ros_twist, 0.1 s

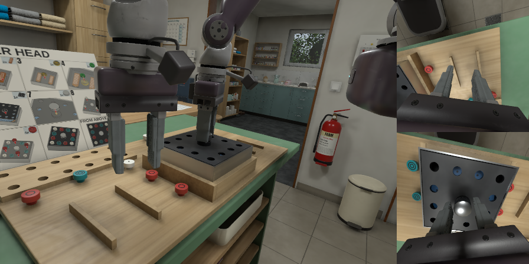R 406 104 107, 0 1 -100, -35 94 1, 43. L 358 345 127, 0 -1 -100, 40 92 -1, 39. Base. Camera 121 534 262, 56 -78 -28, -80 -60 9

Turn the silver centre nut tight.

right_twist: {linear: {x: -0.009, y: -0.004, z: 0.001}, angular: {x: -0.04, y: -0.05, z: 2.20}}
right_gripper: {position: 0.043}
left_twist: {linear: {x: 0.000, y: 0.000, z: 0.000}, angular: {x: 0.00, y: 0.00, z: 0.00}}
left_gripper: {position: 0.039}
cmd_vel: {linear: {x: 0.000, y: 0.000}, angular: {z: 0.00}}
